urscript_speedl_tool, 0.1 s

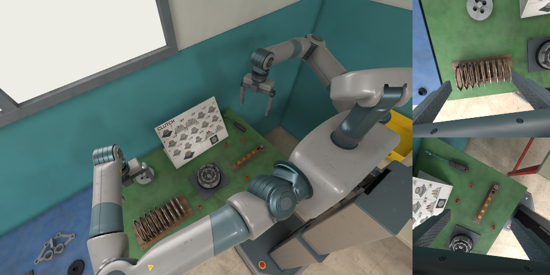R 190 689 697, 0 100 -2, 80 -1 -60, 128. L -345 748 310, 0 100 0, 82 0 57, 128. Base. Camera 1065, -6 80 60, 100 8 0

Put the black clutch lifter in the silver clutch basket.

speedl(in_tool([0.005, -0.007, 0.079, 0.02, 0.05, 0.35]), a=5) # right
rq_move(0) # right
speedl(in_tool([0.000, 0.000, 0.000, 0.00, 0.00, 0.00]), a=5) # left
rq_move(0) # left
set_base([0.000, 0.000, 0.00])
